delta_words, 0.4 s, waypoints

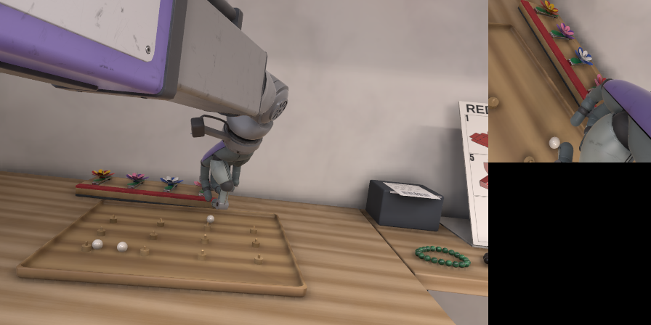R -38 190 660, 0 100 1, -42 -1 91, 8, tips 18 28 104, 18 67 105, 6 36 87, -9 31 78, -18 32 70. Base. Camera 225, 1 16 99, 100 -9 0

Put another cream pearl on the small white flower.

R down 29 tipnear 1 open 1t500500500i500500500m500500500r500500499l500500500 B500500500
